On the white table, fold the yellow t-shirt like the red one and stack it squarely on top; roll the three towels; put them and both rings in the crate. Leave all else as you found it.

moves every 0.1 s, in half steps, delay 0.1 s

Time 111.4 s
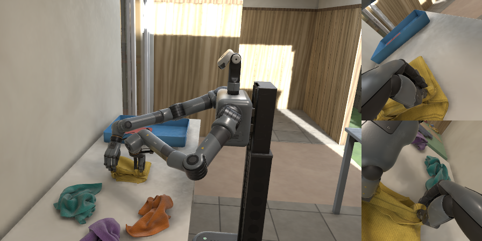C518 R419691627500600500474500403000t517545621i525559625m506559625r487551621e498630696 L453690624500600500497500400000t518455620i525440625m506442624r487448621e519646547

hold
hold
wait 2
L500500502
L500500504
hold
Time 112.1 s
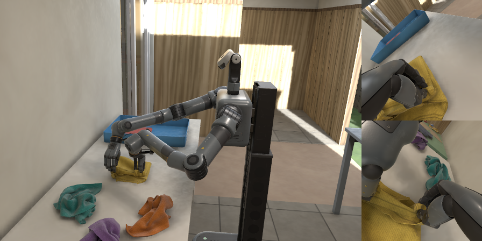C518 R419691627500600500474500403000t517545621i525559625m506559625r487551621e498630695 L453690624500600500497500400000t518455620i525440625m506442624r487448621e520646547

hold
hold
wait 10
R500502496 L500502500
R499504492 L502504500
R501504488 L502504500
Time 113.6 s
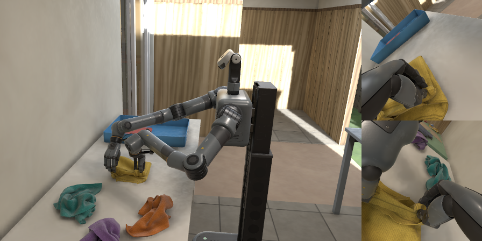C518 R419691626500600500474500403000t517545621i525559625m506559625r487551621e498630695 L453691624500600500497500400000t518455620i525440625m506442624r487448621e519646547

R501504490 L502504500
hold
hold
hold
hold
R500500496498502502500 L500500496
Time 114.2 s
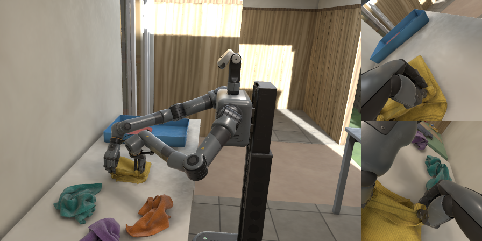C518 R419692624500600500474500403000t517545621i525559625m506559625r487551621e498629692 L453691624500600500497500400000t518455620i525440625m506442624r487448621e520646547

R501500494494502505500t503517492i499483493m500491496r500502500 L499500492t501484493i499517494m500508497r500498500
R501500494494502505500t501501499i499493497m500496498r499506500 L501500490t500499500i499508498m500503499r500495500
R499500494496500504500t500490503i500499499m500500499r499508500 L501500490t499511503i500500499m500498500r499492500
R499500492496500504500t500486503i500502499m500503499r499508500 L501500490t499513503i500497500m500496500r499492500
R501502492494502505500t500487503i500502500m500503500 L499502490t499511502i500497500m500497500r500496500
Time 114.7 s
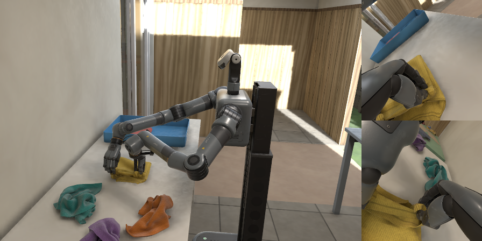C518 R418692623497600497473496404000t517542621i525559625m506558625r487556621e498632695 L453691623500600500497500400000t518458622i524442625m506442624r487443621e521646546

R501502494494502505500t500489501i501506500m500506500r499506500 L499502492t499508501i500495500m500495500r500495500
R501500494495500507500t500497500i500503500m500502500r500503500 L499500492t500503500i500498500m500498500r500498500
R501500490495500507500t500498500i500504500m500504500r500504500 L501500488t500503500i500496500m500496500r500496500
R501500488494502505500m500502500 L501500484i500498500m500498500
R501498486495502507500t500498500i500503500m500503500r500503500 L498500482t500503500i500496500m500497500r500496500
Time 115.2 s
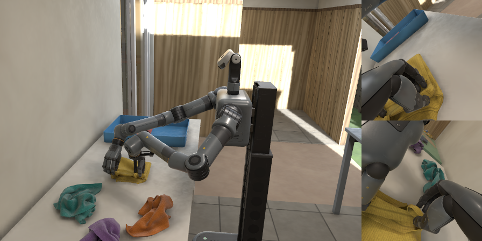C518 R419692621492599492473490404019t517529624i525564624m506564625r486564621e499635698 L453692620500600500497500400018t517470624i525437625m506436625r486437621e522645545

R501498486495502507500 L498500482i500498500
R501500486495502507500t500497500i500503500m500503500r500503500 L501500484t500503500i500497500m500497500r500497500
R501498486493502507500 L501500484
R501498486493502507500t500497500i500503500m500503500r500503500 L498500482t500503500i500497500m500497500r500497500
R501498486495502507500 L498500482
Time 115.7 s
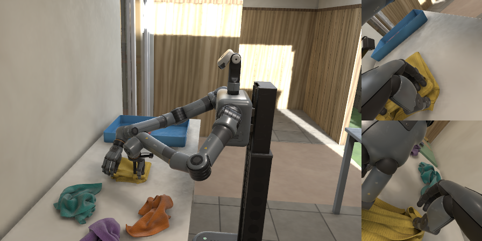C518 R419692616486598487472483406026t517526624i525568625m506568625r486568621e500638699 L453692615500600500497500400026t517474624i525432625m506432625r486432621e523644543

R501500486494500505500t500497500i500503500m500503500r500503500 L500500482t500504500i500497500m500497500r500497500
R501498484492500505500m500502500 L500500482t500502500
R501498486493502507500t500497500i500503500m500503500r500503500 L498500482t500503500i500497500m500497500r500497500
R503494488495502507500 L499496484
R505480493498506502500t500496500i500504500m500504500r500504500e497498516 L503480488500496500500t500504500i500496500m500496500r500496500
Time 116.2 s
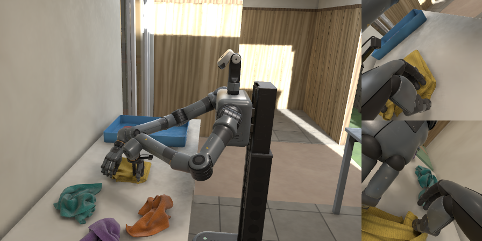C518 R418691612480596481472476407033t517522624i526572625m506572625r485572621e502640700 L452692610500600500497500400033t517478624i526428625m506428625r485428621e525643541

R508462499502508498500t500498500i500502500m500502500r500502500 L505462492500492500500t500503500i500498500m500498500r500498500
R510452501504510496500t500495500i500504500m500504500r500504500 L505450493500490500500t500505500i500496500m500496500r500496500
R510450503504510496500t500498500i500501500m500502500r500502500 L505448492500488500500t500502500i500498500m500498500r500498500
R510452503504510496500t500494500i500505500m500505500r500505500 L505450492500488498500t500505500i500495500m500495500r500495500e506472481
R508456503502510496500t500496500 L505456493500490498500
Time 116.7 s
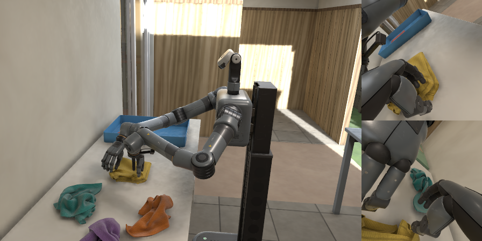C518 R421682612480597484465477409042t517518624i526576625m506577625r485577621e501639704 L453682607499600500504500400043t517483624i526424625m506423625r485423621e527639538

R506472499 L502472496
R502488500i500501500
hold
hold
hold
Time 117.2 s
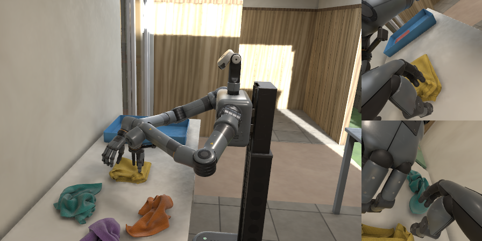C518 R422676612481597485460479411050t517514624i527580625m506580625r484580621e500638707 L454676606500600500508500400050t517486624i527420625m506420625r484420621e528636536

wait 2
L500498500
R503500506502506498500 L500494496500496500500
R506496518501518494500 L501484486500490500500
R508494527501528494500 L502478478500486500500
R509492531499532494500 L504476476500486500500
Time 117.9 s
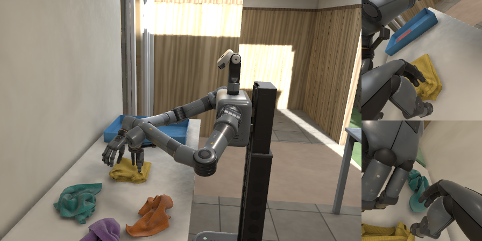C518 R422676613483598487455480413050t517514624i527580625m506580625r484580621e500639708 L454674605500600500512500401050t517486624i527420625m506420625r484420621e529635535

R511494531501530492500 L502474476500484500500
R509494531501530492500 L502476476500484500500
R509494531501532494500 L502476476500484500500
R509494531501532492500 L502476476500484500500
R509494531501530492500i500499500m500499500 L502476478500486500500
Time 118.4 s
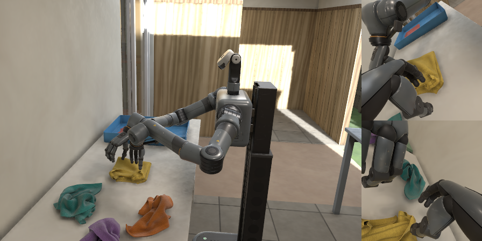C518 R424674621485599492433484428050t517514624i527580625m506580625r484580621e503643714 L454669599500600500524500403050t517486624i527420625m506420625r484420621e535630531

R509494531501530494500 L502476476500486500500
R509494529501530494500 L502476476500484500500
R509494529501530492500 L502474476500484500500
R511494529501530492500 L502474476500486500500
R509494531503532492500e501498506 L502476476500486500500
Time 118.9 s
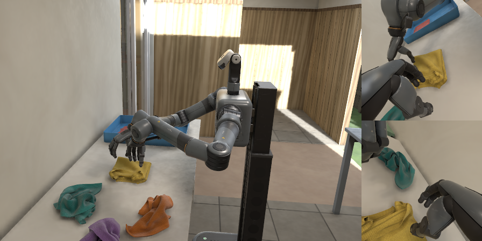C518 R427672631491600496412490453049t517514624i526579625m506579625r484580621e505646716 L455661592500600500540500408050t517486624i527420625m506420625r484420621e540624528

R509494531503532492500t500501500r500499500 L502476476498484500500
R509492529501530492500 L502476476498484500500
R509492529501530494500 L502476476500484500500
R509494531501530494500 L502476476500484500500
R508498527501532494500 L502478478500486500500
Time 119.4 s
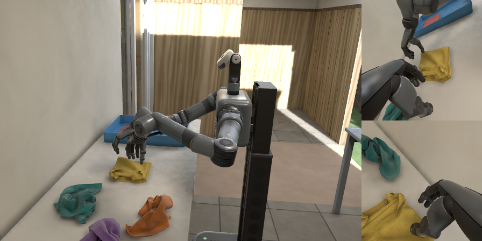C518 R430670639497600499402497480049t517514624i526579625m506579625r485579621e506647717 L455655585500600500552500415050t517486624i527420625m506420625r484420621e545620525

R508502519499532494500 L501482486500486500500
R505508514500532496500 L501488492500488498500
R505510514500532498500 L501490494500488500500
R505510514498532498500 L501490494500488500500
R505508514498530498500 L501490494500488500500
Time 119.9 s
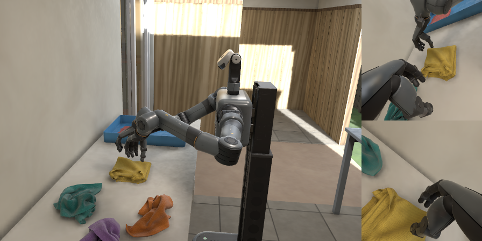C518 R432671644501600499401501510048t517514624i526579625m506579625r485579621e507649714 L456650581500600500563500422050t517486624i527420625m506420625r484420621e549618525

R505508514500530496500e499498490 L501488492500488500500
R505510512500532496500e494488497 L501488492500488500500
R505510512498532498500e492488497 L501490492500488500500
R505508514498532498500e493494495 L501490494500486500500
R507508513498532496500e492490495 L501490494500486500500
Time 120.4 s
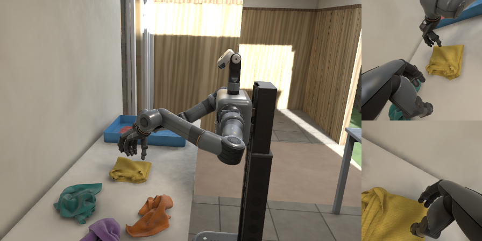C518 R433673647503600496407504536048t517514624i526579625m506579625r485579621e506648712 L456648579500600500570500429050t517486624i527420625m506420625r484420621e551617524

R507508511498532496500e490486497 L501488494498488500500
R505508514498532498500e490484499 L501488494500488500500
R505508514498532498500e490484499 L501490494500488500500
R505508514498532498500e488482497 L501490494500488500500
R505508512498532498500e491488493 L501490492500488500500
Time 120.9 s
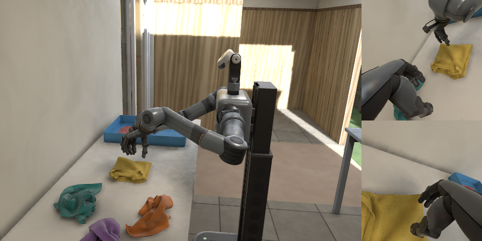C518 R435676651503600493424507564048t517514624i526579625m506579625r485579621e504645712 L456644577500600500579501439050t517486624i527420625m506420625r484420621e553617524

R505508514500532496500t500501500i500499500m500499500r500499500e495492490 L501488492500488500500
R505508512498532496500e495492490 L501488494500488500500
R505508512498530498500e493488495 L501490494500488500500
R505508514498530498500e492486499 L501490494500488500500
R505508514498532496500e488480501 L501490494500488500500
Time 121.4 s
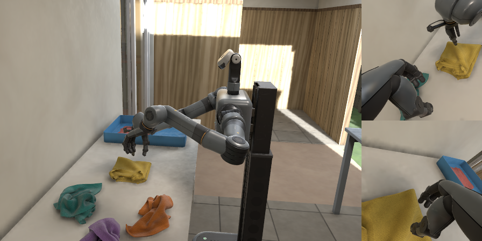C518 R436678654503599490446510584047t517515624i526578625m506579625r485579621e502642710 L456642575500600500586501449050t517486624i527420625m506420625r484420621e555617524

R505508512498532496500e484470503 L501488494498488500500
R505508514498532496500e485464507 L501488492498486500500
R505506516498532498500e485466507 L501488492500486500500
R507506513498532498500e486470503 L501490494500488500500
R507508511498532496500e490474501 L501490494500488500500
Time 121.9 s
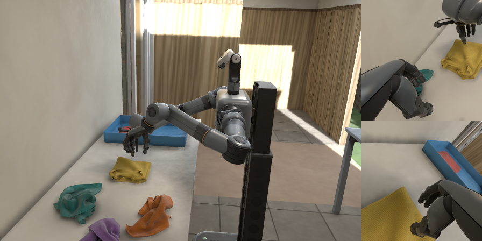C518 R437681658502599487474513596047t517515624i526578625m506578625r485579621e499635711 L457639573500600500591500460050t517486624i527420625m506420625r484420621e556616524

R505512512498528496500e494484499 L501492494500490500500
R503518510500522498500e497498494 L502496498
R503524508500518500500
R501526506500516500500
R501520506500512500500
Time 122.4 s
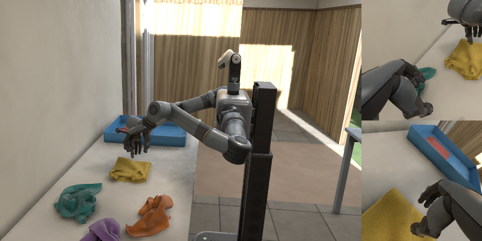C518 R438685661500599486498514599047t517515624i526578625m506578625r485579621e498632711 L457637572500600500594500466050t517486624i527420625m506420625r484420621e556616524

R500510504
R500502500500502500500
hold
hold
R502508502
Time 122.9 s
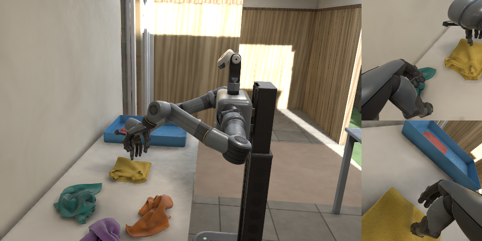C518 R438688661499599486504514599047t517515624i526578625m506578625r485579621e498634710 L457637572500600500594500466050t517486624i527420625m506420625r484420621e556616524

R505516506
R505520508500502500500
R505520508t500499500i500501500m500501500r500501500
R505520506
R505518506500502500500
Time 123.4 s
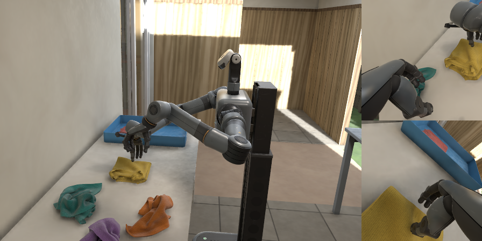C518 R439692663499599486505514599047t517515624i526578625m506579625r485579621e499636711 L457637572500600500594500466050t517486624i527420625m506420625r484420621e556616524

R502516504
R502514502
R500512500
R500510500
R500510500
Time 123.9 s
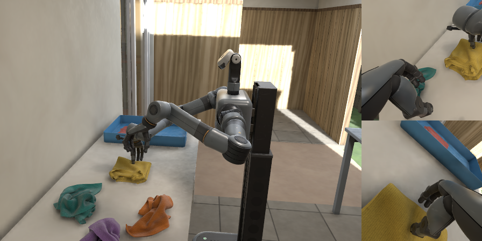C518 R440696663499599486506514599048t517514624i526579625m506579625r485579621e500638711 L457637572500600500594500466050t517486624i527420625m506420625r484420621e556616524

R500510500
R500510500
R500510500t500502500i500498500m500498500r500498500
R500508498t500505500i500497500r501494500
R500504496t500503500i500498500m500498500r500498500
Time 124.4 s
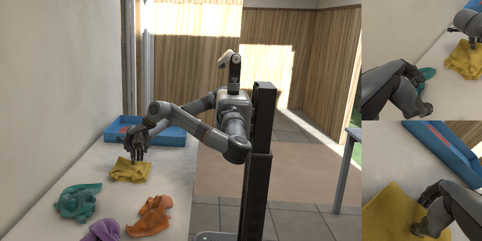C518 R440698663499599486506514599048t517514624i526579625m506579625r485579621e500639710 L457637572500600500594500466050t517486624i527420625m506420625r484420621e556616524

R500504496t500505500i500497500r500495500
R500504496t501514498i499492499m500496499 L498500500
R500504496t502524494i499486498m500492498r500496500
R500504496t502527492i499485497m500490498r500496500
R500504496t503527490i499484496m500489498r500495500
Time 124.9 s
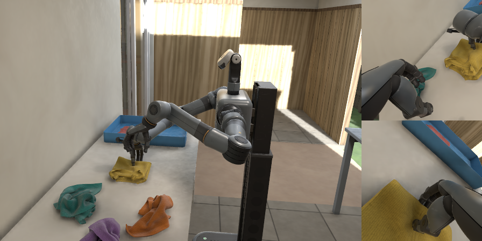C518 R439699662499599486506514599028t517528622i526570624m506573624r485572621e500639709 L457637572499600500594500466050t517486624i527420625m506420625r484420621e556616524

R500500496t502516494m500491498r501494500
R500500496t501506499i500494499m500494499r501494500
R500500496t500502500m500497500r501494500
R500500496t500501501i500495499m500498501r500495500e496490498
R500500496t500500501i500495499m500497500r500496500e494486501
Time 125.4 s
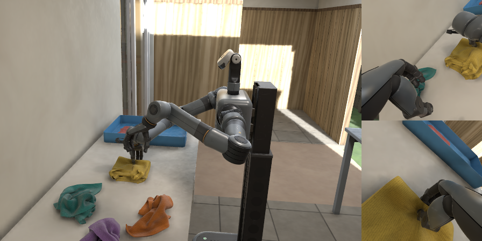C518 R439699661499599486506514599001t518545618i525561623m506563622r486564621e500639708 L457637572499600500594500466050t517486624i527420625m506420625r484420621e556616524

R500502496t500500501m500497500r500497500e494486501
R499502494t500503500i500494499m500497500r500497499e496490498
R499500494t501507498i499492498m500496499e498494496
Rt501511496i499490497m500495499r500498500e500498496
R501502494t502516493i499486495m500493498r500498500
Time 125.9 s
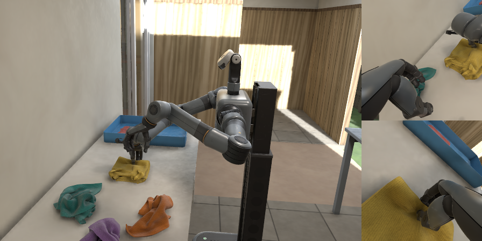C518 R439699660499599486506514599000t518544619i525560623m506561623r486559621e499636707 L457637572499600500594500465050t517486624i527420625m506420625r484420621e556616524

Rt502518491i499485494m500492497r500497500
R499502494t503519491i499484494m500492497
Rt503520490i499483494m500492497r500498500
R500502496i499482493m500491497
R500502496t503521490r500498500
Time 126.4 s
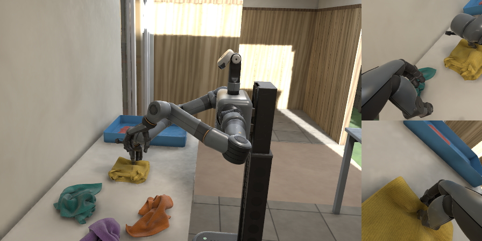C518 R439699659499599486506514599000t518545620i525560624m506559624r487557621e499635706 L457637572499600500594500465050t517486624i527420625m506420625r484420621e556616524

Rt503521489i498482492m500491496r500498500
Rt503522489i498481493r500498500
Rm500490496
hold
Rt503523488i498480492r500498500
Rm500490496
hold
Rt504524488m500489496r500498499
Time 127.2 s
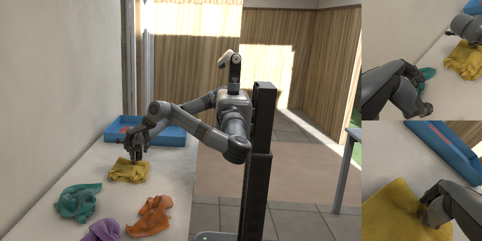C518 R439699658499599486506514599000t517545620i525559625m506558624r487553622e499635706 L457637572499600500594500466050t517486624i527420625m506420625r484420621e556616524

R500500498m500489495
R500486496502500500500i498480491e494482499
R499470494504500500500e488466497
R498460496506500499500e486458497
R500458496506500499500t504524487i498479491r500499500e486458495
R500458496506500499500e485456491
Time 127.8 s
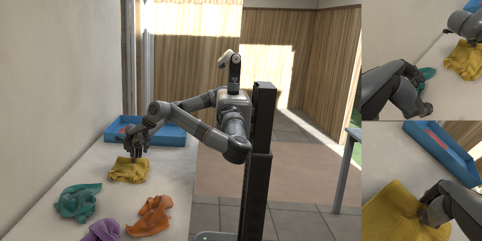C518 R439693657499599489506511599000t517545621i525559625m506558625r487552621e497630705 L457637572500600500594500466050t517486624i527420625m506420625r484420621e556616524

R499458494506500499500e489456491
R499458494506500499500e491456491
R499460494506500499500e493458489
R500460496506500499500t504525487e490454483
R500460496506500497500e495454484
